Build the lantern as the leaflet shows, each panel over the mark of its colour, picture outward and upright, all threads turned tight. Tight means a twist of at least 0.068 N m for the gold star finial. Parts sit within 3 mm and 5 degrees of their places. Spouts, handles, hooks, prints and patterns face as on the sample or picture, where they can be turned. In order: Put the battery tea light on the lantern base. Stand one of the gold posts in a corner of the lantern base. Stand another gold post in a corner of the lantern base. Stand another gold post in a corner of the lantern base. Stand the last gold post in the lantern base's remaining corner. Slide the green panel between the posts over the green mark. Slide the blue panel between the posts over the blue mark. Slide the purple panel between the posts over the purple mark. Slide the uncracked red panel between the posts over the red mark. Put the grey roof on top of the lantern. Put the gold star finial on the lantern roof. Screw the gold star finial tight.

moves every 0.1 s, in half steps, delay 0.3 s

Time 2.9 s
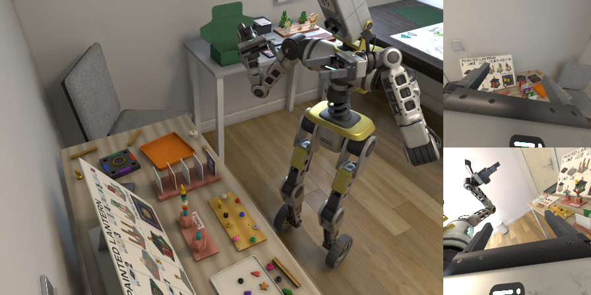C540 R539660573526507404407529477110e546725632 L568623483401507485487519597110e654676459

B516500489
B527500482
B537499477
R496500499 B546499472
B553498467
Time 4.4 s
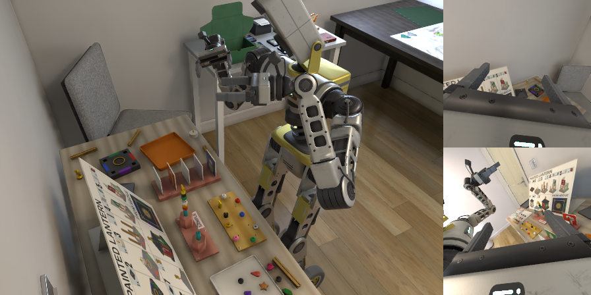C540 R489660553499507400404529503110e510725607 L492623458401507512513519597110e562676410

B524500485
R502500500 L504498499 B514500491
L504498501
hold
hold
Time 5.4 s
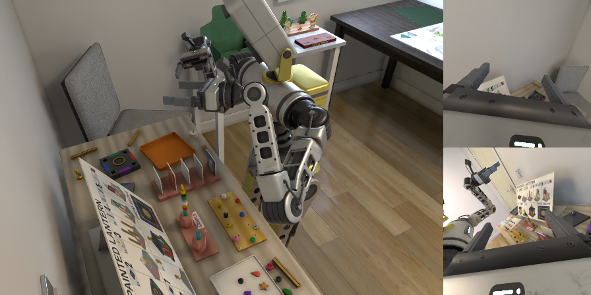C540 R474660551491507401405529511110e501725603 L469623456402507521522519596110e539676403

R485540556511492506477e522496518
R486564558516490507500e554494534
R487586554518490508500e578492539
R491600545519488510500e587490533
R493608534519488510500e584484531
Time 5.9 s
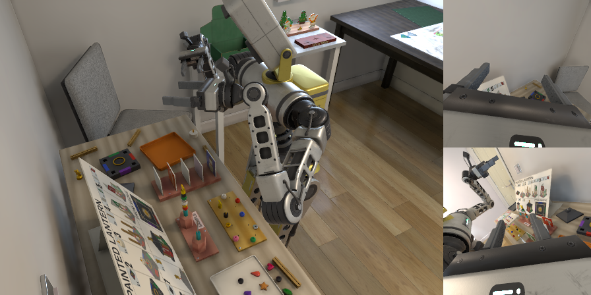C540 R471666561495513401403525509051e507724608 L469623456402507521522519596110e539676403

R495612526519490510500e578476531
R497612523519490510500e568470533
R498610519519490510500e556462535
R497608515519490510500e543456538
R499600513519490510500e527464531
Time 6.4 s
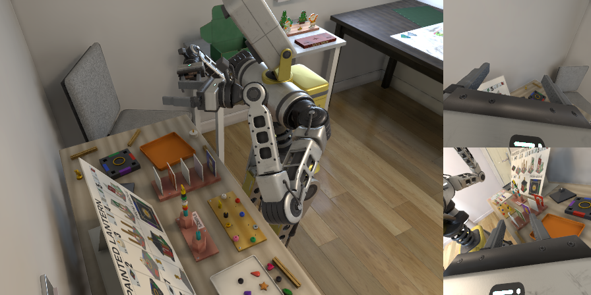C540 R469695571503529404401515502051e528718616 L469623456402507521522519596110e539676403

R500588510519490510500e512480516
R500576508517488511500e504480518
R499566506517490511500e500478518
R499558506516490509500
R499550506516492509500
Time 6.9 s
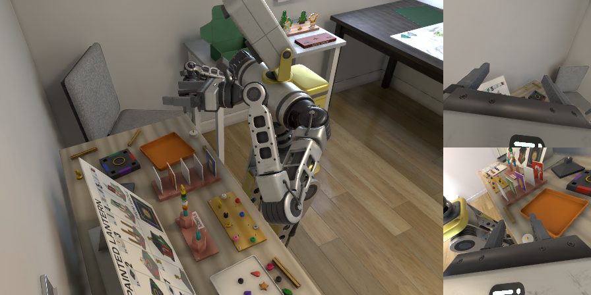C540 R469722575509545411400506494051e535710624 L469623456402507521522519596110e539676403

R499534504511494506500
R500522502507496503500
R500514500
R500510500
R500508500
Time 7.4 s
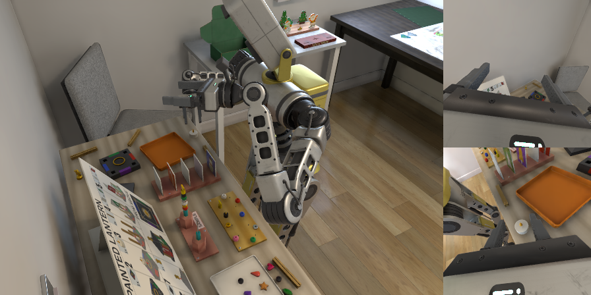C540 R469736576512557418401501486051e534709625 L469623456402507521522519596110e539676403

hold
hold
hold
R500504498
R499512494
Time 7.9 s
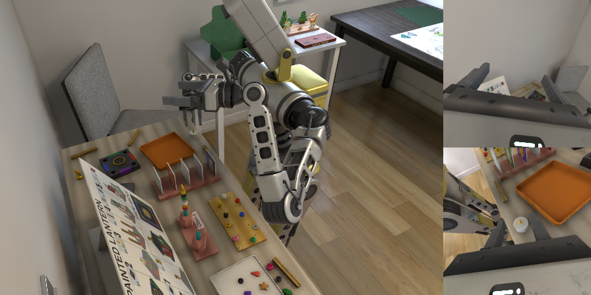C540 R469738576512557419401500486051e534709625 L469623456402507521522519596110e539676403

R498522488500500502500
R497530486
R499532488
R500528490
R501520494
R501510496
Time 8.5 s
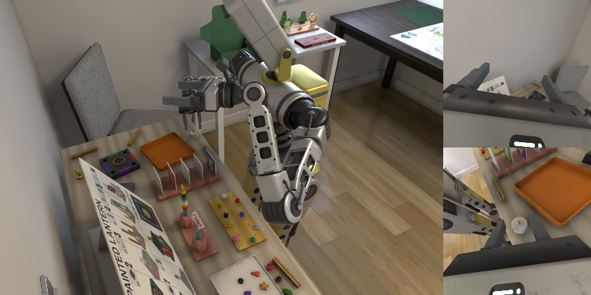C540 R468743574512558419401500485051e534711623 L469623456402507521522519596110e539676403

hold
hold
R500500500500502500497
hold
R500500500500500500497
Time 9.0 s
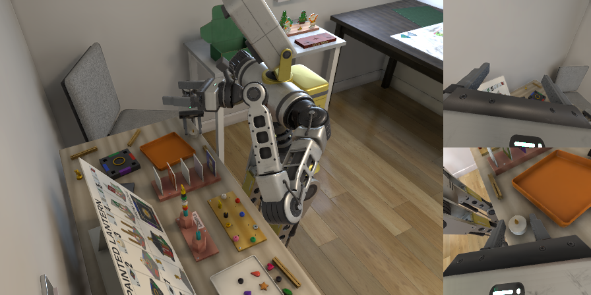C540 R468747572511558419401499486051e534712622 L469623456402507521522519596110e539676403

hold
R500500500500500500497
hold
R500500500500500500497
hold
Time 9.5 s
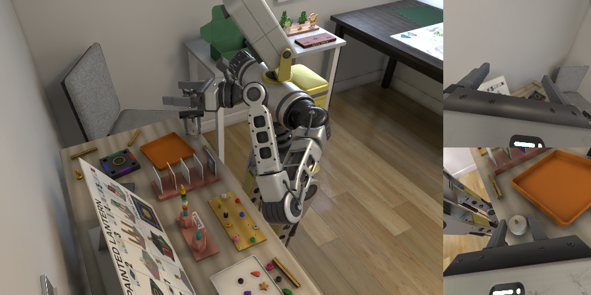C540 R468747572511558419401499486042e534712622 L469623456402507521522519596110e539676403

R500500500500500500497
hold
R500500500500500500497
hold
hold
